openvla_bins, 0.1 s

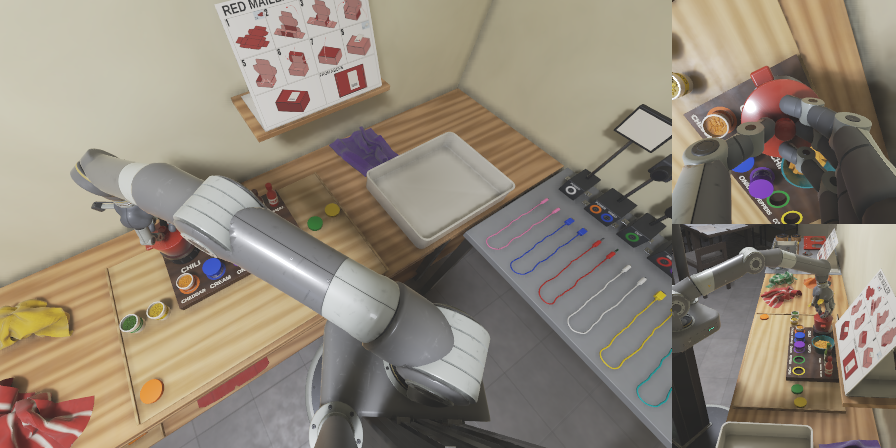R -535 15 843, -12 45 88, -3 -89 45, 20, tips 0 -21 175, 30 4 176, 0 22 178, -30 5 176. Base. Camera 922, 0 -51 -86

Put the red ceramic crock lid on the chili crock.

128 128 128 128 128 128 41 128 127 128 128 130 128 128 129 128 128 129 128 128 128 128
